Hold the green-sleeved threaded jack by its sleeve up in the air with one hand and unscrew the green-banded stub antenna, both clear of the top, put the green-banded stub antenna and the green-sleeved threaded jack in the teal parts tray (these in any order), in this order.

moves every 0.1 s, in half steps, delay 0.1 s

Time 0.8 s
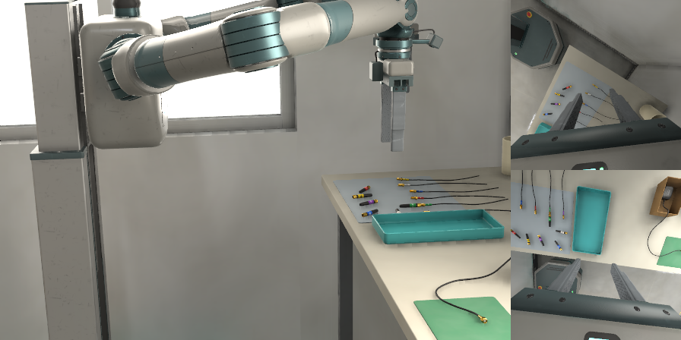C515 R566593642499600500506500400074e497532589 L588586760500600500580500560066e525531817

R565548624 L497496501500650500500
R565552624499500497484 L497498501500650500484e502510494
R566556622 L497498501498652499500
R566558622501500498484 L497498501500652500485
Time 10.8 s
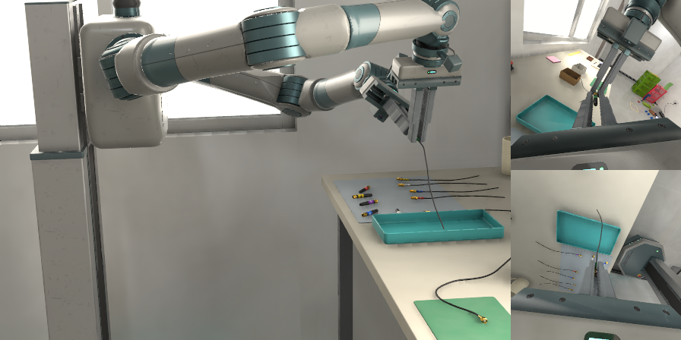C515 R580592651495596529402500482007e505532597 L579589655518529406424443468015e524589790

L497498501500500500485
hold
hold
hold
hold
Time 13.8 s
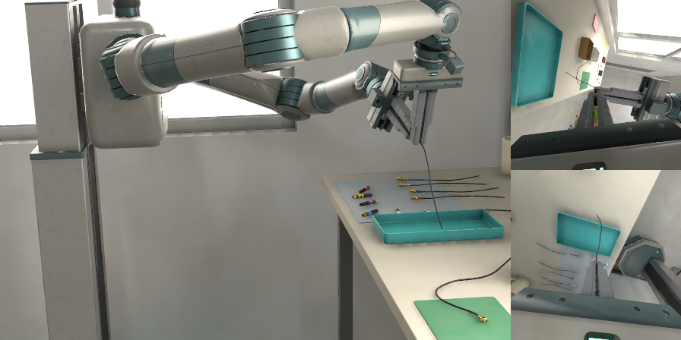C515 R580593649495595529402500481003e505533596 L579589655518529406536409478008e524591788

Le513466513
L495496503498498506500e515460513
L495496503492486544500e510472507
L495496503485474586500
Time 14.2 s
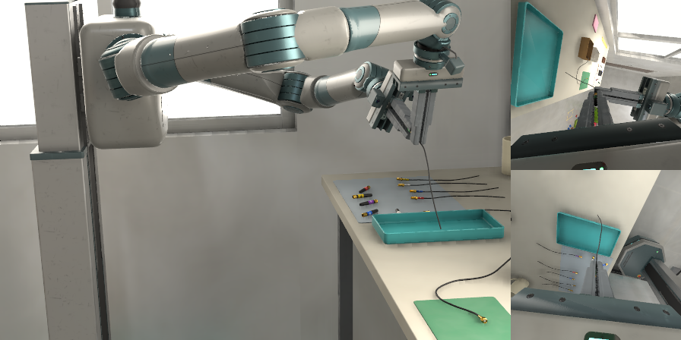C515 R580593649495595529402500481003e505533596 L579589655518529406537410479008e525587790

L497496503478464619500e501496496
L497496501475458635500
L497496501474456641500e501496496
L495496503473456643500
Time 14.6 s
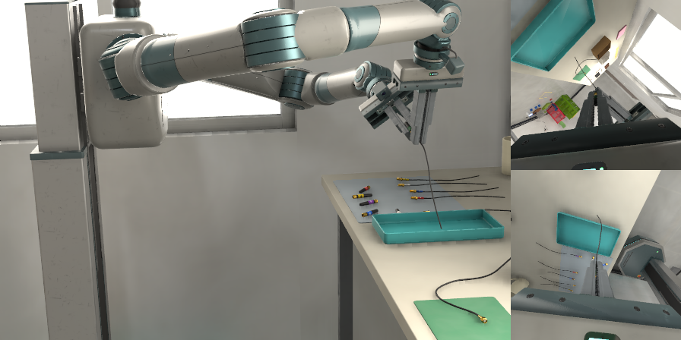C515 R580592649495595529402500481003e505533596 L579589655518530406580440496008e526585791

L495496503472456644500e501498498
L497496503472456644500
L497496503472456644500
L497498503472456644500e501496498
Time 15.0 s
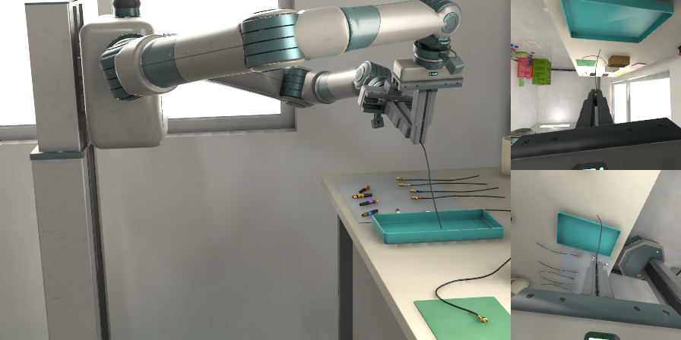C515 R580592649495595529402500481003e505533596 L579589655518530406594525525008e526584792

L497498501472454644500
L497496503472454644500
L495496503472454644500
L497496503472456644500e503494499
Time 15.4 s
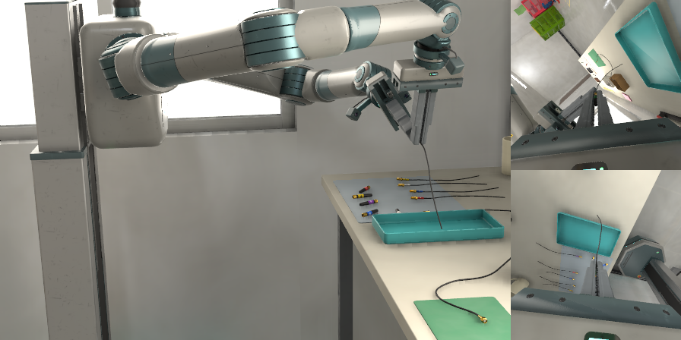C515 R580593649495595529402501481003e505533596 L579589655518530406540585534008e527582792

L497496501472456644500
R497496501 L497496501472456644500
L497496501474454645500
L497496503475454643500e504484499
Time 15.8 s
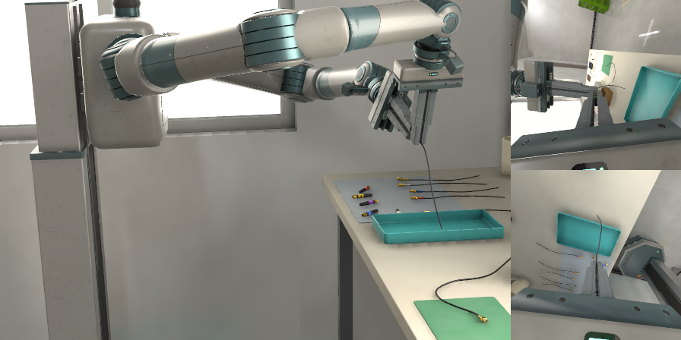C515 R580593649495595529402501481003e505533596 L579589655517529406460589521008e527580793

L497498503475454643500
L497498503473454643500e505478504
L497498503472454644500e507468504
L497498503474456641500
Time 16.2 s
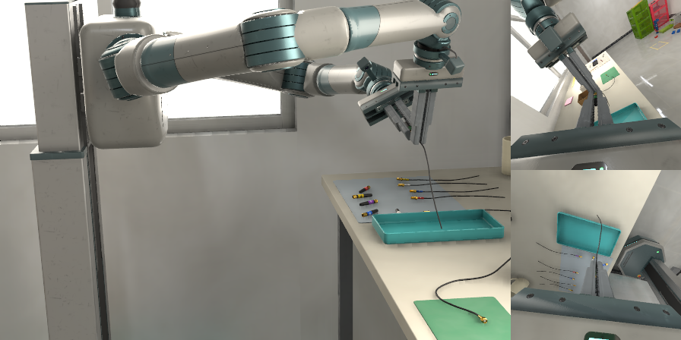C515 R580592649495595530402501481003e505533596 L579589655518529406407535493008e528578794

L497498503478462621500
L496496501483470598500e508448501
L496496501488476578500e511424497
L495496503489480568500
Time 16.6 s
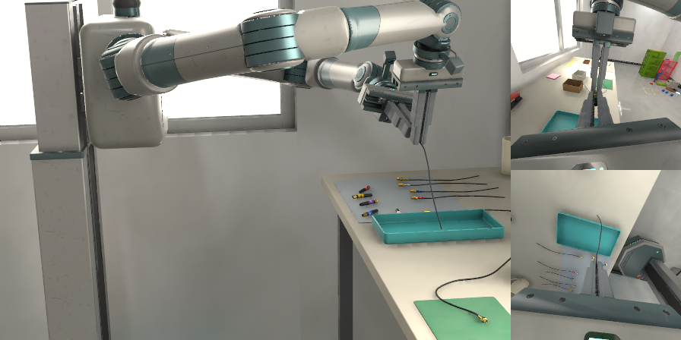C515 R580593649495595529402500481003e505533596 L579589655518529406408470474008e529571795

L495496503488478570500
L497498503488476578500
L497498503484474587500
L497498503486476577500
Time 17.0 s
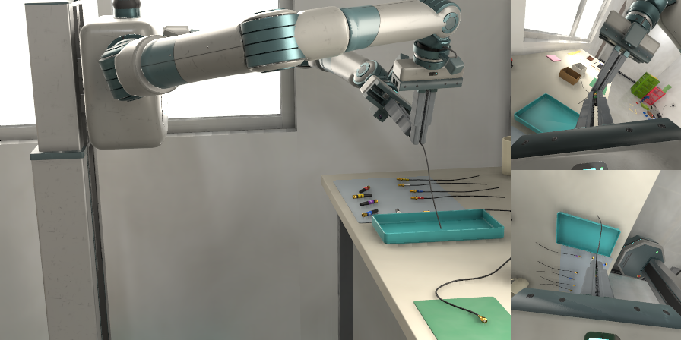C515 R580592649495595529402500481003e505533596 L579589655518529406431436467008e530557795

L497498501492484552500
hold
hold
hold
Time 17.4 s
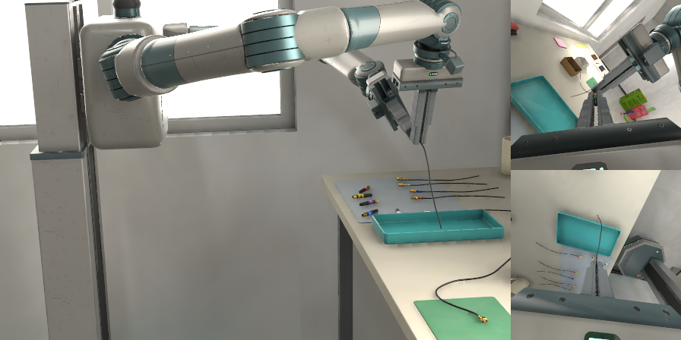C515 R580592649495595529402500481003e505533596 L579589655518529406454418466008e530551793

hold
hold
L497498503500500500510
L497498503500500500506
hold
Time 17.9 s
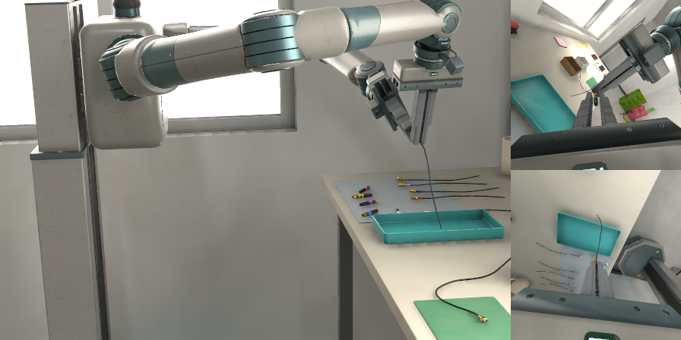C515 R580592649495595530402500481003e505533596 L579589655518530406455417465018e530550793

hold
L497496501504508476500
L497496503511522434500
L496496505519534395500
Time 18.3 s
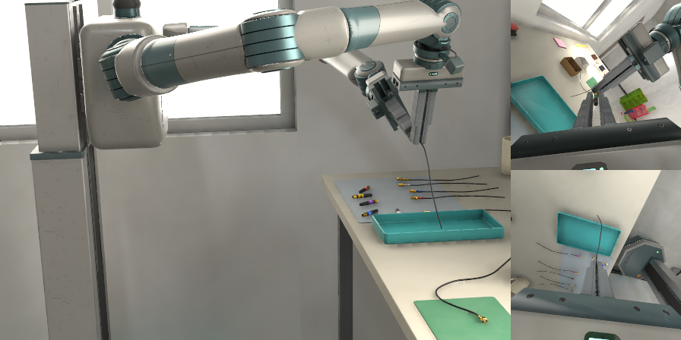C515 R580592649495595530402501481003e505533596 L579589655518530406450421466014e530550793

L496496505523540371500
L496498505526544361500
L498496506525544357500
L498496508525544357500e498550508
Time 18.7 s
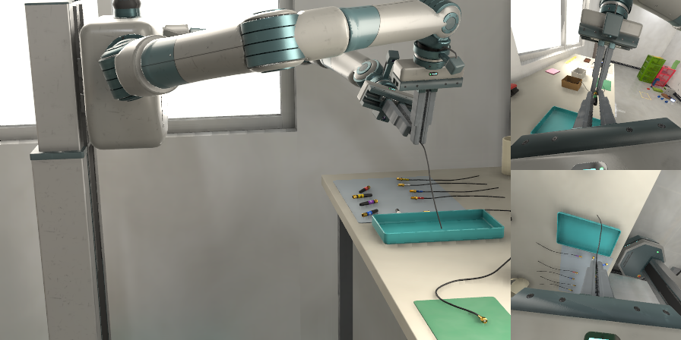C515 R580592649495595530402501481003e505533596 L579589655517530406406476475014e530554795

L498496508525544357500e496554507
L498496506525546357500e495556503
L496496505525546357500
L496498505525546357500
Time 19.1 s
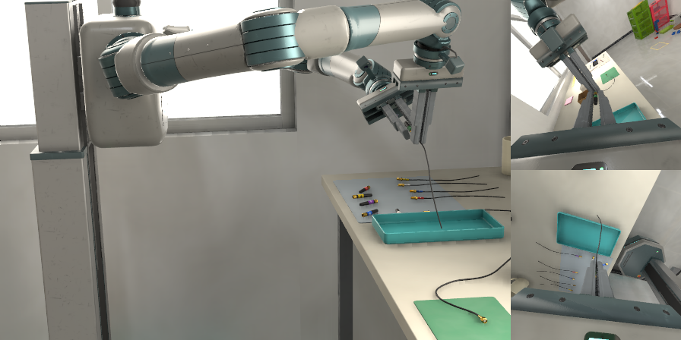C515 R580592649495595529402501481003e505533596 L579589656517529406415552500014e530561796

L496496505526544355500
L496496505526544355500e493552496
L496496505526544355500
L496496505525544357500
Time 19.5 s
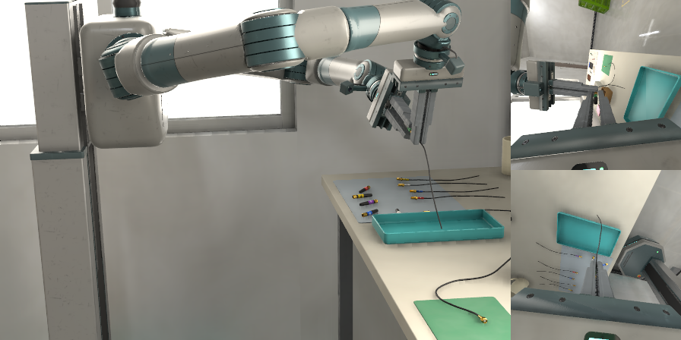C515 R580592649495595530402501481003e505533596 L578589656518530406479594526014e529569797

L496496505525546357500e492544493
L498496506525546357500
L498496508526544355500e496528492
L496496505526544355500e494528494
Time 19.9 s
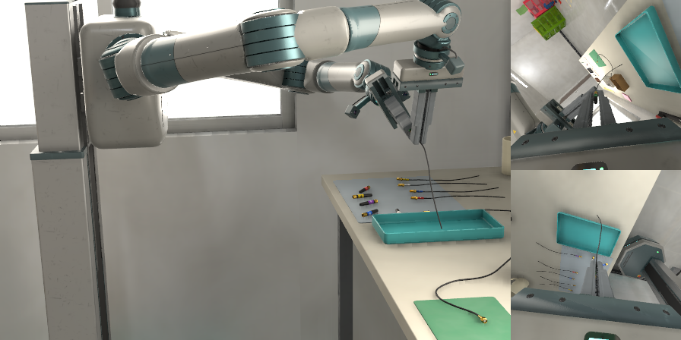C515 R580592649495595529402501481003e505533596 L578589657517529406548581534014e528576796

L496494505526544355500
L496496505526544355500e496520494
L496496505526546355500
L496496505526546355500
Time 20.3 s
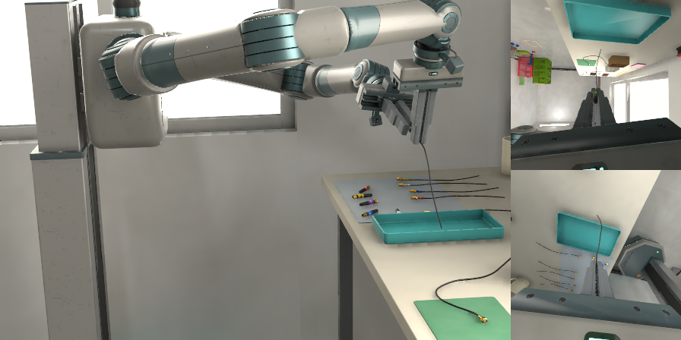C515 R580592649495595529402501481003e505533596 L578588658517529406596516523014e527579796

L496496505526544355500e496518494
L496496505526544355500
L496496507526544355500
L498496508526544355500e499508497
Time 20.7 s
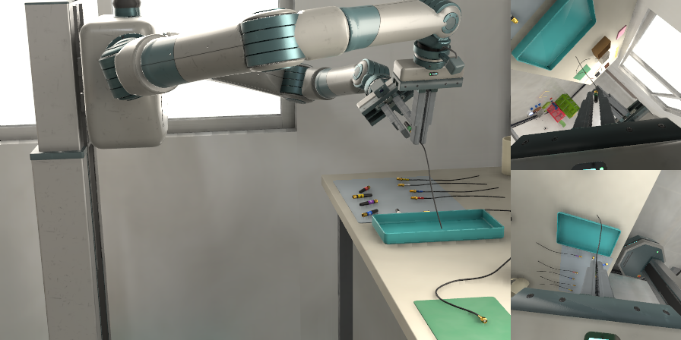C515 R580592649495595530402501481003e505533596 L578588658517529406574433493014e527582796

L496496507526546355500e499508497
L496496505526546355500e499506497
L496496505526546355500
L496496505525544357500
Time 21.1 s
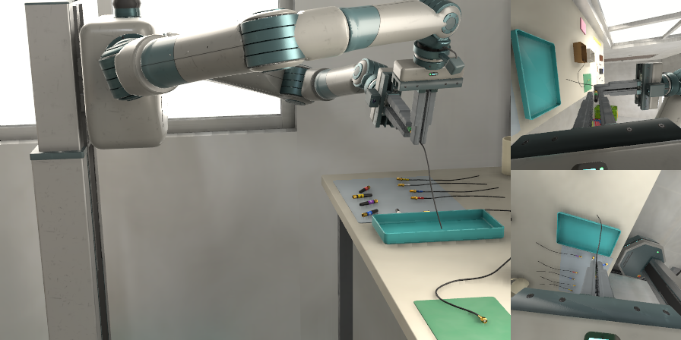C515 R580592649495595529402501481003e505533596 L578588659517529406512405472014e526583796

L496496505525544357500
L496496505522538379500e497508497
L497496503515524421500
L497498503507512460500
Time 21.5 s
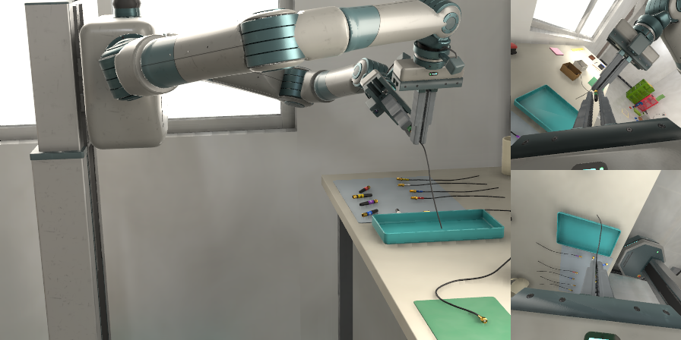C515 R580592649495595529402501481003e505533596 L578588659518529406437430466014e526584796

hold
L497498503499502496486
hold
L497496501500500500500
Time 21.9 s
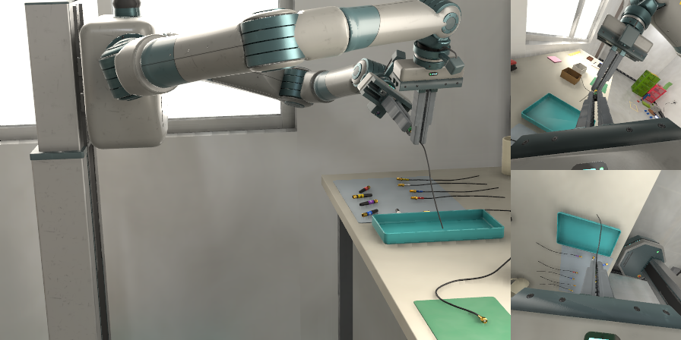C515 R580592649495595529402501481003e505533596 L578588659518529406424443468007e526584796

hold
L497496501496492524500
L497496501487480565500e501496498
L497496503481468603500
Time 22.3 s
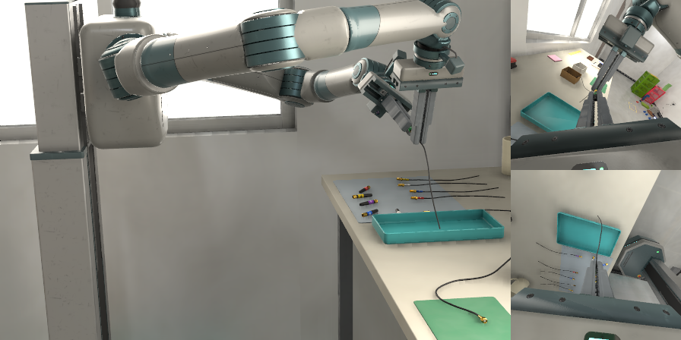C515 R580592649495595529402501481003e505533596 L578588659518530406429438467007e526584796

L497496503475460629500
L497498503474456639500
L497498503473454643500e503496499
L497498503475454643500
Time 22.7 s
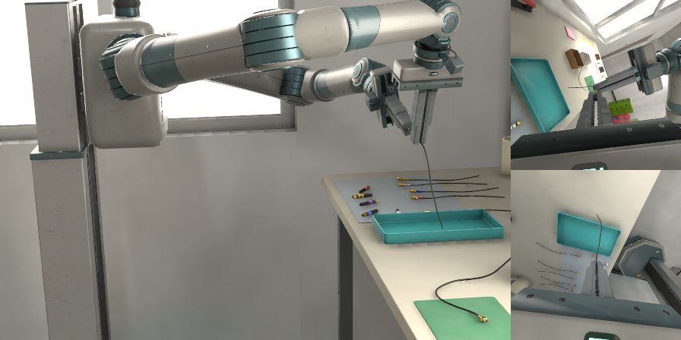C515 R580592649495595529402500481003e505533596 L578588659517529406491405469007e526583797

L497496503475456643500
L497496503475456643500e503490499
L499498504474454645500
L497498503474454645500
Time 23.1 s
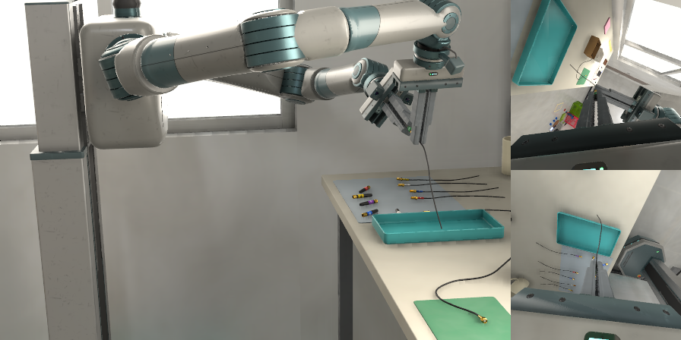C515 R580592649495595529402500481003e505533596 L578588659517529406566426489007e526582797

L497498503474454645500e502490501
L497498503474456645500
L497498503474456645500e504484501
L497498503474456645500
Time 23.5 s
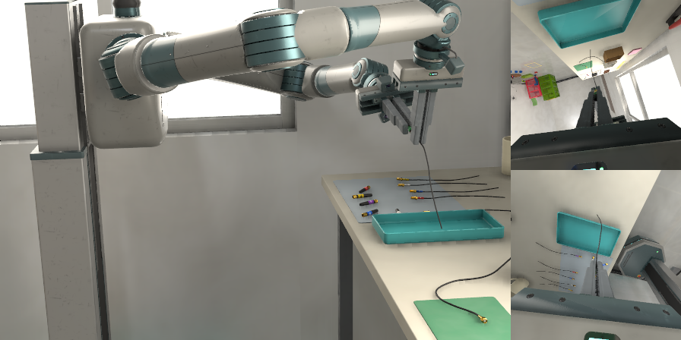C515 R580592649495595529402500481003e505533596 L578588659518529406598485514007e527580798

L497498503474456645500
L496496505475456643500
L496498505474454645500e505478504
L494498504474454645500
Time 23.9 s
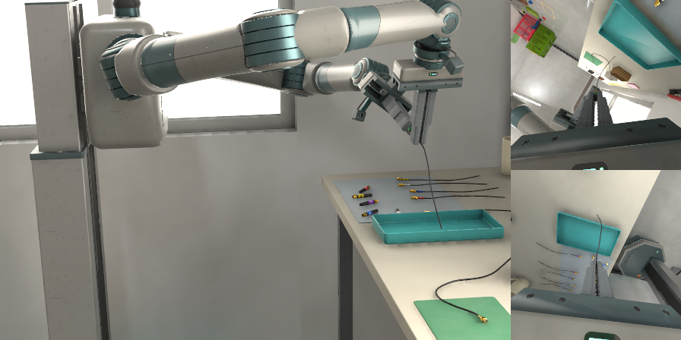C515 R580592649495595529402500481003e505533596 L578588660518529406566567533007e528577799

L495498503474456645500e505470504
L495496503474456645500
L495496503474456645500
L495496503474456645500
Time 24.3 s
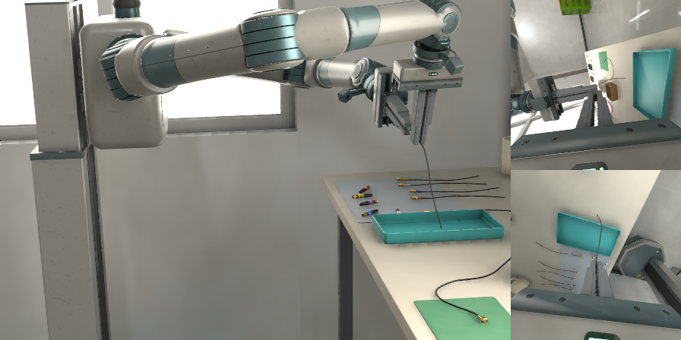C515 R580592649495595529402500481003e505533596 L578588660518529406489595528007e529572800

L495496503473456643500e504464501
L495496503473456643500
L494496504475456643500
L494496504474456645500
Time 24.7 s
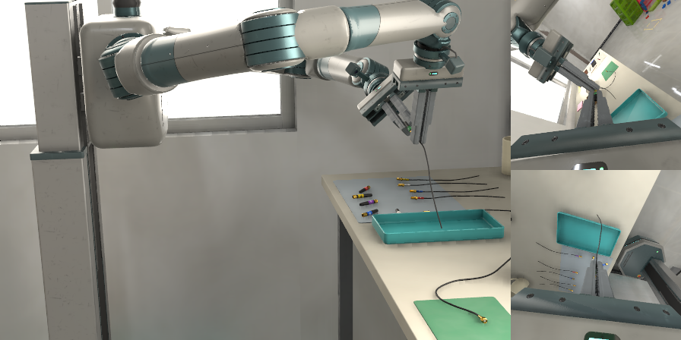C515 R580592649495595529402500481003e505533596 L578588660518529406421561504007e529565800

L494496504474456645500
L495496503474454645500
L497496503474454645500
L497496503474456639500
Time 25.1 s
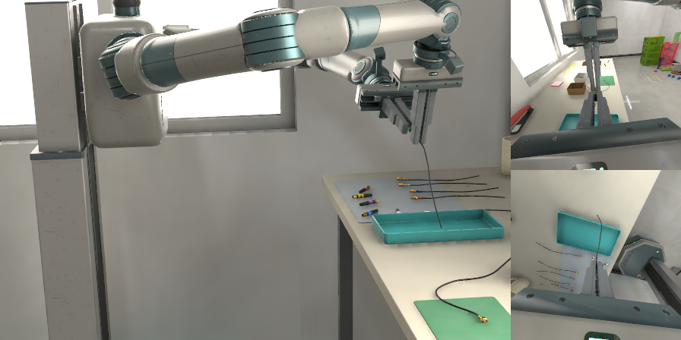C515 R580592649495595530402500481003e505533596 L578588660518530406404486477007e530558800

L497496503476460627500
L496496505478464615500
L496496505486474584500
L497496503492484550500
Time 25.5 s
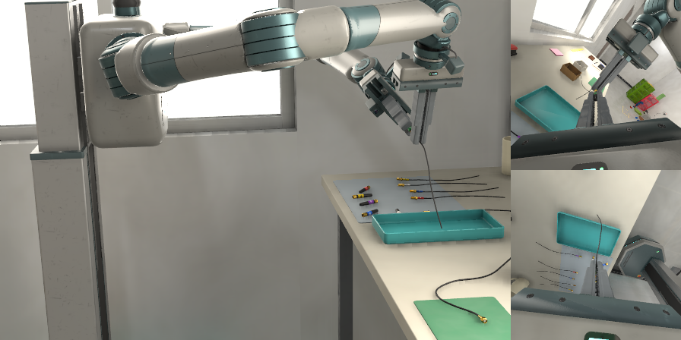C515 R580592649495595530402500481003e505533596 L578588660518529406442426466007e530552799

hold
L497496503498498508500
hold
hold
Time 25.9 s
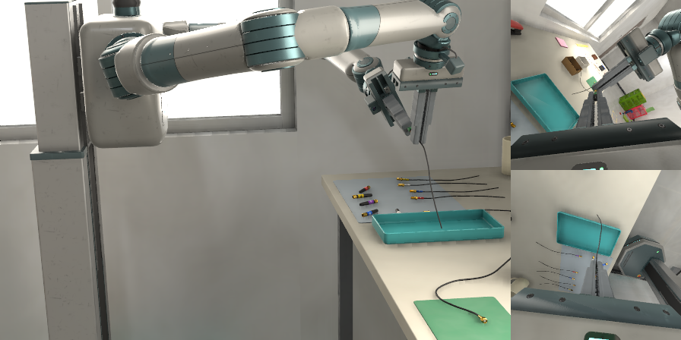C515 R580592649495595530402501481003e505533596 L578588660518530406456417465007e530548798

L498496506501500498510
L499496504501500498507
hold
hold
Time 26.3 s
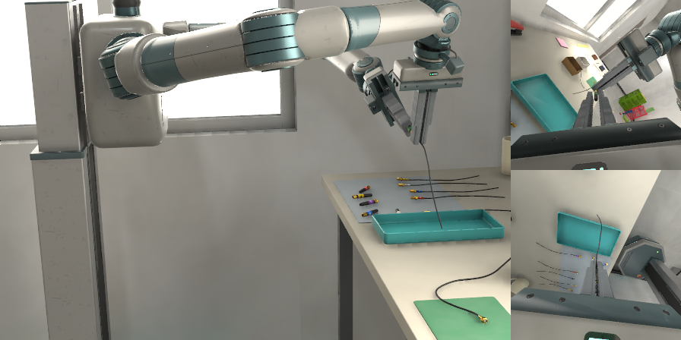C515 R580592649495595530402500481003e505533596 L578588660518530406456417465014e530548799

L496498501499502496500
L496498501505512464500
L495498503514526423500
L497496503520536387500
L497496501524542367500
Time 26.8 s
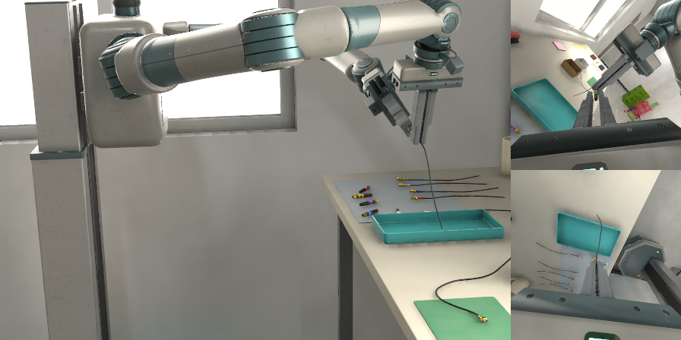C515 R580592649495595529402501481003e505533596 L578588660518529406447422466014e530549799

L497498501524544359500
L497498501525544357500
L499496502525544357500e497550503
L497498501525544357500
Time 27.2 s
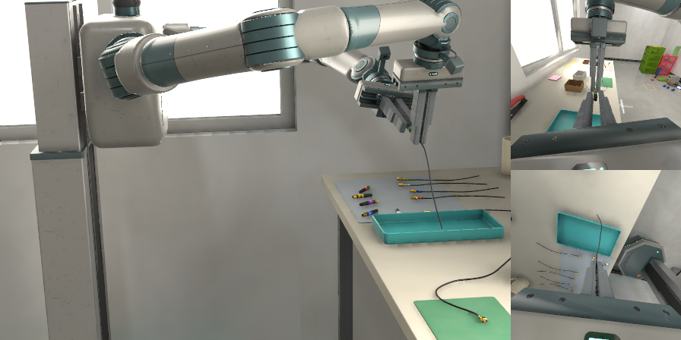C515 R580592649495595529402501481003e505533596 L578588660517529406403491479014e530555800

L499496502526544355500
L497500501526546355500e495564496
L499498502526544355500
L497498501525544357500
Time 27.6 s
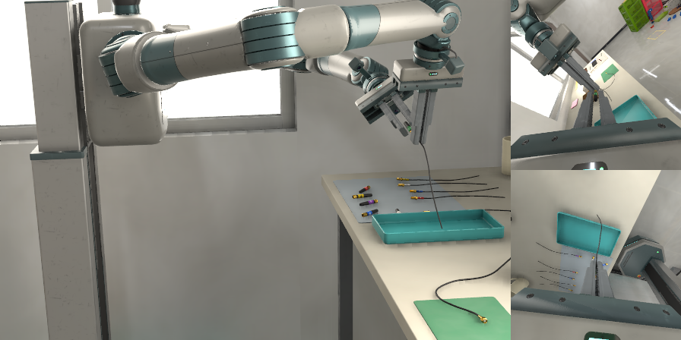C515 R580593649495595529402501481003e505532596 L578588660518529406424565506014e530562800

L497496501525544357500
L497498503527544357500e492556491
L497498503528544356500e495544490
L497496501526546355500
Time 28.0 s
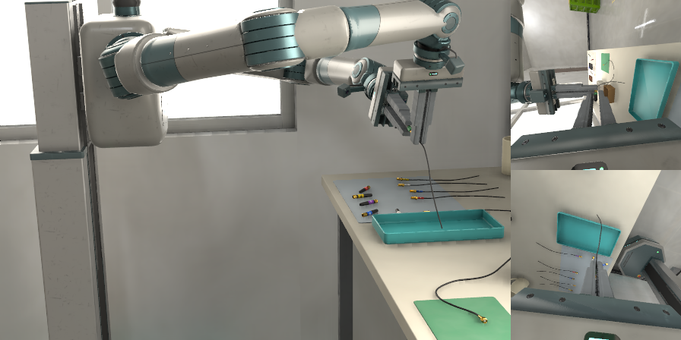C515 R580592649495595529402501481003e505533596 L578588660518529406495596529014e529571800

L496496501526546355500e493538489
L497496501525546357500
L497498501526544355500e495524490
L497498501526544355500
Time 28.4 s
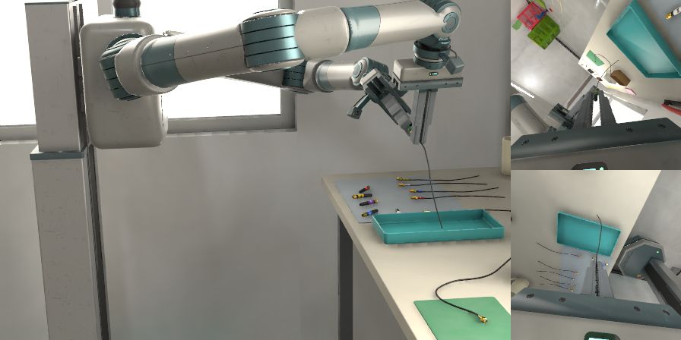C515 R580592649495595530402501481003e505533596 L578588660517529406562571534014e528576799

L497498501526544355500
L497498501526544355500e497520491
L497496501526544355500
L497498501526544355500
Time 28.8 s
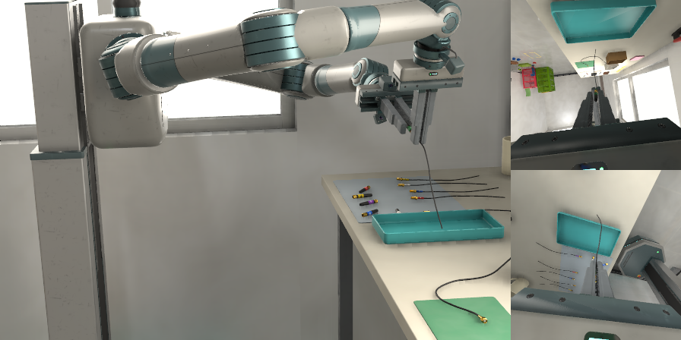C515 R580592649495595529402501481003e505533596 L578588660518529406598490515014e527580798

L497498501528546356500
L497498503528546356500e497512491
L497498501526546355500
L497496501525546357500e497506495
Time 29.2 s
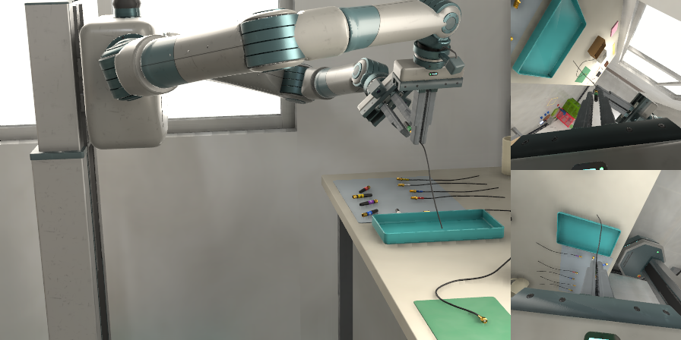C515 R580592649495595529402501481003e505533596 L578588660517530406570429491014e527582797

L497498501525544357500
L497496501526544355500
L496498501526544355500
L496498501525544357500e498508493
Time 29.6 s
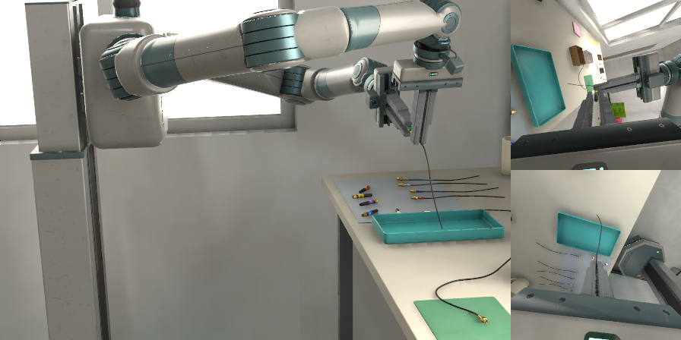C515 R580592649495595529402501481003e505533596 L578588660517530406496405469014e526583797

L497498501518534390500
L497496503511522434500
L497496503505510470500
L497496503501504490486
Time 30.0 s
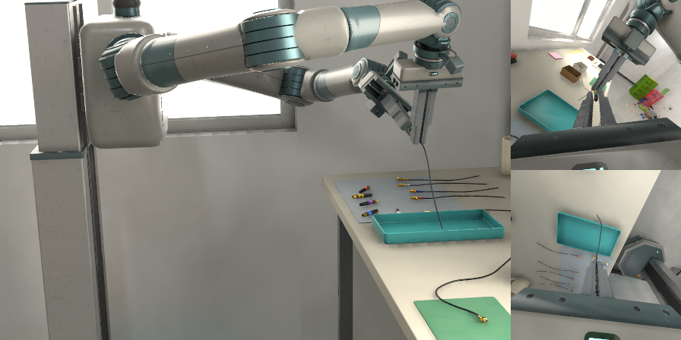C515 R580592649495595529402501481003e505533596 L578588659518529406430437467014e526584797

hold
hold
L497498501500500500500
L497498501499498502500
L497498501493488535500
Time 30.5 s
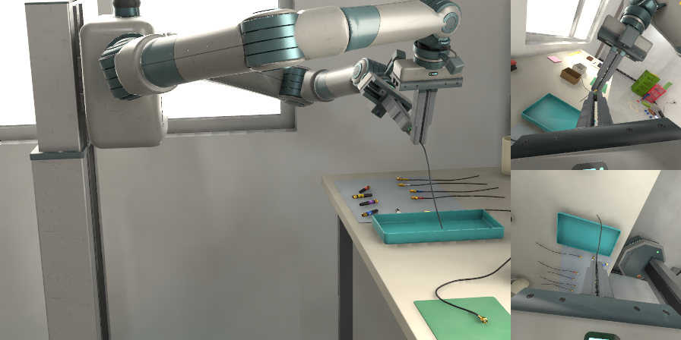C515 R580592649495595529402500481003e505533596 L578588660517529406424443468007e526584797

L497496503486476577500
L497496503480464615500e501498496
L497496503476458633500
L497496503474456639500e503494499
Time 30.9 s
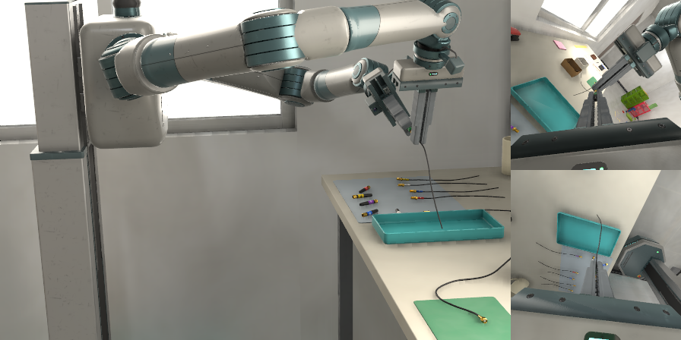C515 R580592649495595529402500481003e505533596 L578588660517530406458416466007e526584797

L497498503473456643500
L497498503473456643500e503492499
L497498503474454645500
L497498503474454645500
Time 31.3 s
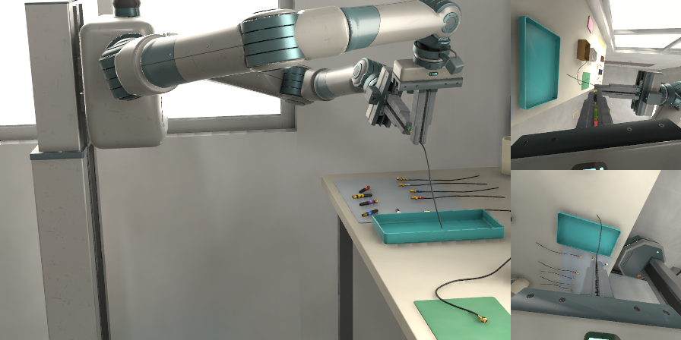C515 R580592649495595529402501481003e505533596 L578588660517529406536409479007e526583797

L497498503474454645500e504488499
L497496503474456645500
L497496503474456645500
L497498503474456645500e502490501
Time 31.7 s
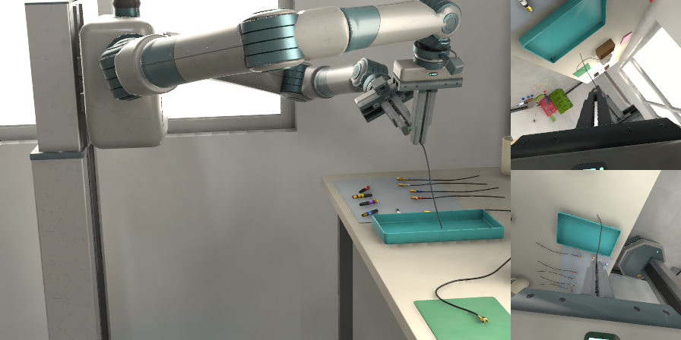C515 R580592649495595530402500481003e505533596 L578588660518529406592462506007e527581798

L497498503474456645500
L497498503474456645500
L497498503475456643500e504482501
L497498503475456643500
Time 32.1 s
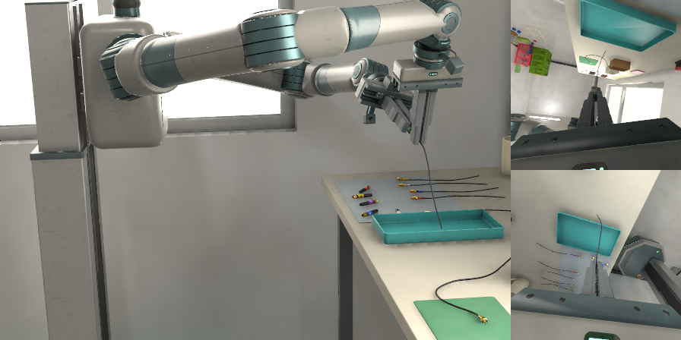C515 R580592649495595529402500481003e505533596 L578588660518529406587540529007e527579798

L497496503474456645500e505472504
L495496503474456645500
L495496503474456645500
L495496503474456645500
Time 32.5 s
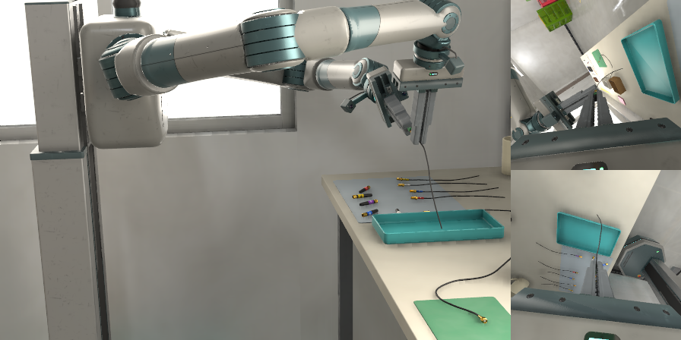C515 R580592649495595530402500481003e505533596 L578588660518529406524591533007e528574800

L495496503474456645500e506462500
L495496503474456645500
L494496504474456645500
L494496504475456643500
